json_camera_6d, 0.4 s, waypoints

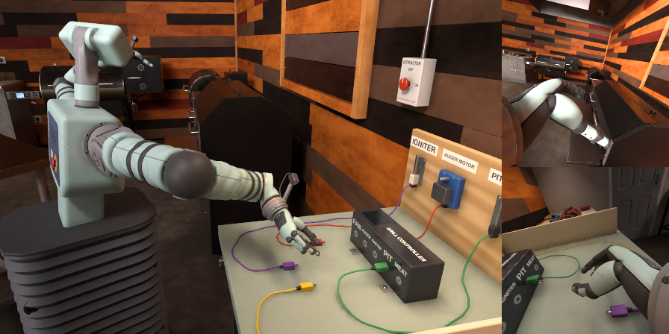R 150 184 786, 81 58 5, -23 40 -89, 14, tips 12 21 104, 12 59 105, 5 37 61. L -446 -453 1484, 68 28 68, 52 46 -72, 81, tips 13 10 103, 18 -89 104, 3 -89 105. Base. Camera 527, -1 -94 -35
{"right": {"position": [0.150, 0.184, 0.786], "rotation": [0.536, -0.709, -0.458, -0.231, 0.399, -0.888], "gripper": 0.014, "thumb": [0.012, 0.021, 0.104], "index": [0.012, 0.059, 0.105], "middle": [0.005, 0.037, 0.061]}, "left": {"position": [-0.446, -0.453, 1.484], "rotation": [0.514, -0.842, -0.167, 0.522, 0.461, -0.718], "gripper": 0.081, "thumb": [0.013, 0.010, 0.103], "index": [0.018, -0.089, 0.104], "middle": [0.003, -0.089, 0.105]}, "base": [0.000, 0.000, 0.000]}

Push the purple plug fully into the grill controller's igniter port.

{"right": {"position": [0.073, 0.193, 0.817], "rotation": [0.543, -0.687, -0.483, -0.282, 0.393, -0.875], "gripper": 0.013, "thumb": [0.012, 0.022, 0.104], "index": [0.012, 0.058, 0.105], "middle": [0.005, 0.037, 0.062]}, "left": {"position": [-0.446, -0.453, 1.484], "rotation": [0.513, -0.842, -0.167, 0.522, 0.461, -0.718], "gripper": 0.081, "thumb": [0.013, 0.010, 0.103], "index": [0.018, -0.089, 0.104], "middle": [0.003, -0.089, 0.105]}, "base": [0.000, 0.000, 0.000]}
